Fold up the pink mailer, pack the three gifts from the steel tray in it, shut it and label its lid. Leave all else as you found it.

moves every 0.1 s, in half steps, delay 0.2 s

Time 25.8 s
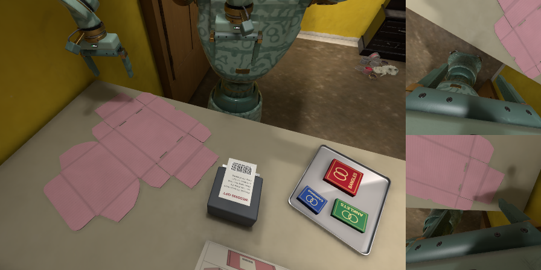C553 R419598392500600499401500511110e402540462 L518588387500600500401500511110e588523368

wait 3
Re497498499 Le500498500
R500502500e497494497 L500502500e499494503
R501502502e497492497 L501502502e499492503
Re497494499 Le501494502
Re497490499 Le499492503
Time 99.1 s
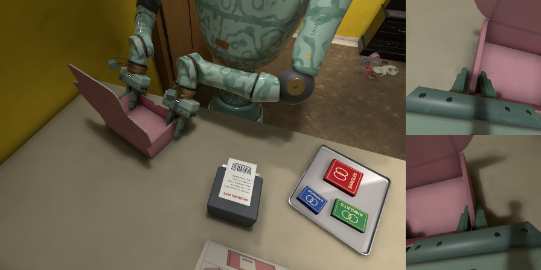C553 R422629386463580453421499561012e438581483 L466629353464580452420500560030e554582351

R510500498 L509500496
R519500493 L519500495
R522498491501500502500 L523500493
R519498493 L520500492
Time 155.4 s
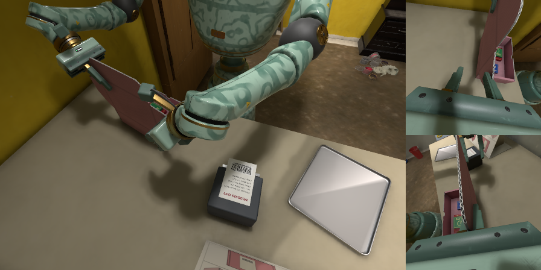C553 R429588363563564456442501419002e426569450 L466594331441568543559500581046e552557356

L485500555511500513500
L473500551511500513500
L468500545510500513500
L464498529510500513500
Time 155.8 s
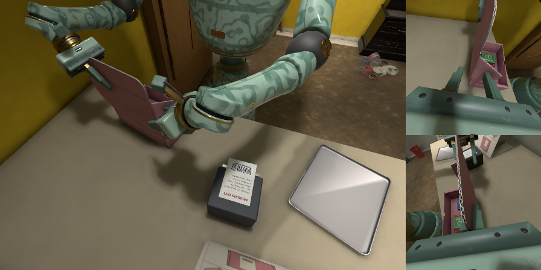C553 R429588363563564456442501419002e426569450 L463594341435558548559500581046e556565360

L460498514509500512460
L468498506506500510460
L480498504506500509468
L491498506
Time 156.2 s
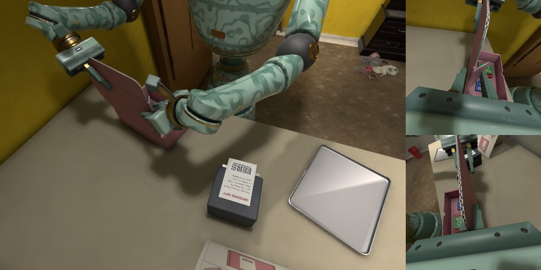C553 R429588363562564455441500419002e426570450 L456594345430550552559500581007e551566363

L493496505
hold
R506500498500500500540
R508500499500500500540
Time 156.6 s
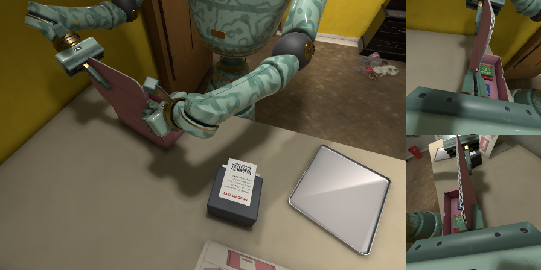C553 R428588363562564455441500419002e425569450 L455594346430548553560500580005e550566363

R506500500500500500530
hold
R503500501 L497498503
R491500516503500503500
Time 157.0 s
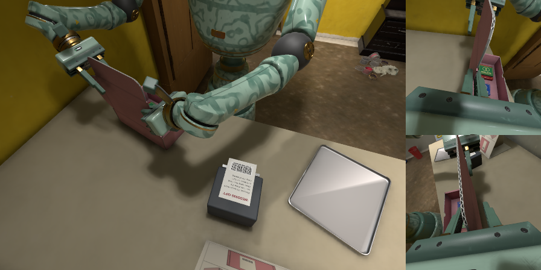C553 R429588363562564455441500419044e426570451 L455594346430548553560500580005e550566363

R475502534505500507500
R454506546506500509500
R441512553506500509500
R446514549506500509500e481498529
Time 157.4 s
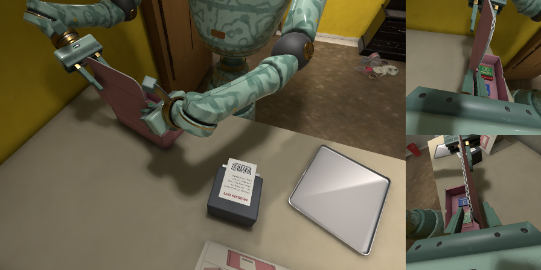C553 R423588369559568456441500419044e422569455 L455594346429548552559500580005e550566363

R459514542505500507500
R479510523
R495504509
hold
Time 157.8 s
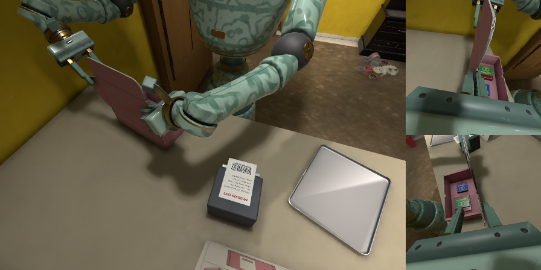C553 R414591377556571458441500420044e419569460 L455594346429548552559500580005e550566363

hold
hold
R500498500
hold
L503498501
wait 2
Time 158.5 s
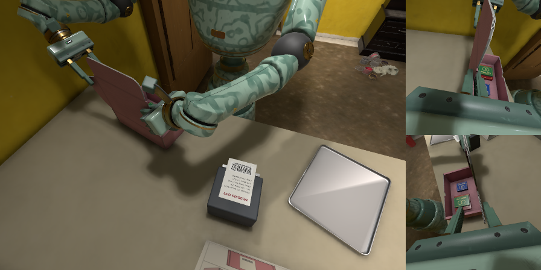C553 R414591377556572459441500420044e419569460 L455594346429548552559500580005e550566363

L501496502
hold
R495500504499498503490 L501498502
R485502510495494504500
R486504519495488504494
R501506525499480503500
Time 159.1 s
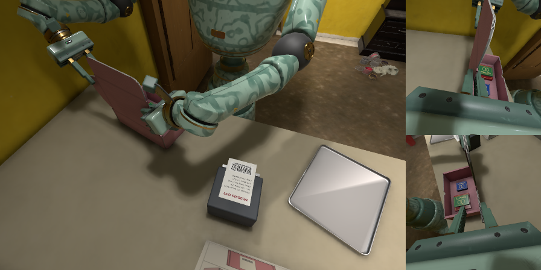C553 R412591378556572459442498418034e418569461 L455594346429548552559500580005e550566363

R519504527500472500500
R534502525498466494500
R541502516497464493500
R540500504497468493500
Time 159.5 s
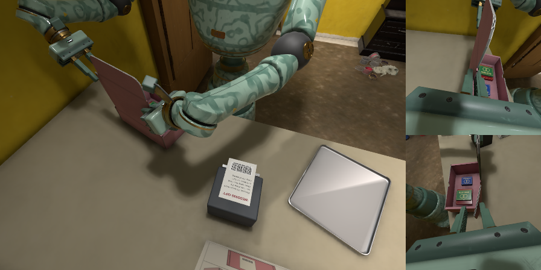C553 R415592383563571469459496409029e417567461 L455594347431548554562500579005e549566363

R538500493498474490500
R536498483498480490500
R527498487496490495494 L497498503499494503500
R520496496492502501500 L498500507494496507500
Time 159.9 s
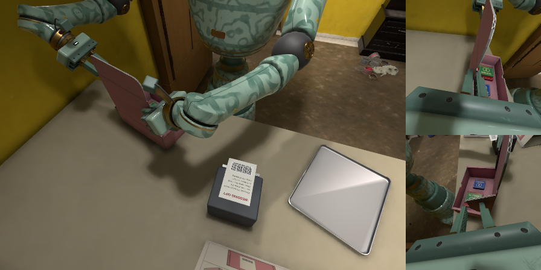C553 R422593383572567480477497403029e418565456 L455594346431548554561500579005e550566363

R521504511480506510478 L507502519481496516500
R528518521463502521500e544572562 L517506532465496525500
R533538528448500531500e579594574 L526516544449498535500
R532554532434500541500e621606583 L533528551436500545500
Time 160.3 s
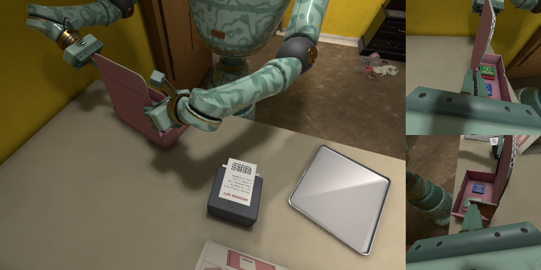C553 R426594384566568469477480405000e422574463 L457595350424547546559518579005e558573367

R527564530428500546500e655596577 L534540553430500547500
R520568524428502546500e672574561 L530550548430502547500
R511552517447502536500e632540536 L520544535449502533500
R504528509476502520500 L509526518474500517500
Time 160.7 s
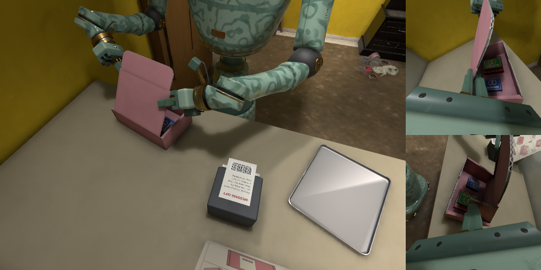C553 R432607391544562435492431428000e453594479 L464601359409535523542571556005e573589387

hold
hold
hold
R485488512499504503500
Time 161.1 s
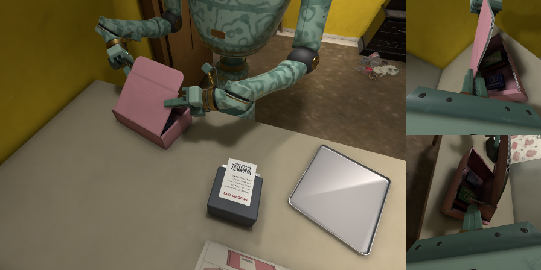C553 R432611392538559428498423436000e461595481 L466604361407530519536580548005e575592393

R468472523501508504540
R467442520513516501540
R477414507525522499540e435486498
R493396488537524496540e403470472
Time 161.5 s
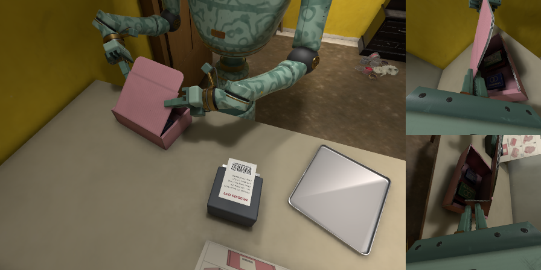C553 R427604395532562428495425434039e456595484 L465604361407530519536580547005e575592393

R511394472542526492540e375448450
R537412457548530490532e375430429
R567442446551534486500e399420407
R586474440549534489500e439424395
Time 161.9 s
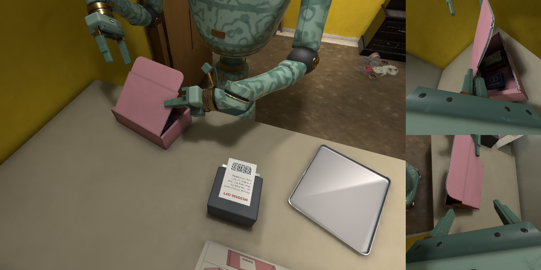C553 R431583390523580445476450417110e433585474 L465604361407530519536580547005e575592394

R599498440546530491500e476434391
R601508441541526490500e503444393
R593508446537524490500e519448402
R574506458529518491500e526460423
